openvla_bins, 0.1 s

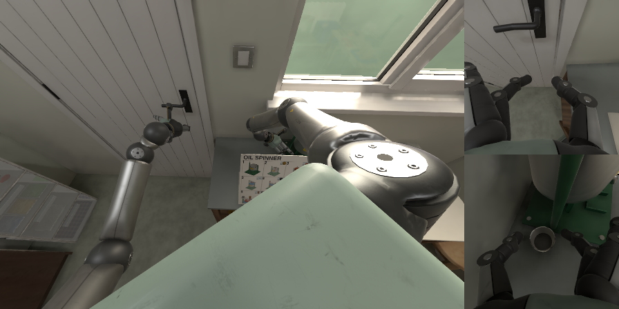R 317 -67 978, 71 18 68, 31 79 -53, 64, tips 0 -41 145, 23 102 129, 0 40 146, -23 102 129. L -247 -134 713, -4 -30 95, 99 15 9, 33, tips 0 26 145, 23 -101 130, 0 -24 147, -23 -103 129. Base. Camera 844, 0 -55 -84

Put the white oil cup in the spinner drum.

127 130 130 128 128 128 130 128 128 128 128 128 128 128 128 128 128 128 128 128 128 128 128 128 128 66 128 128 128 128 128 128 128 128 128 128 128 128 128 128 128
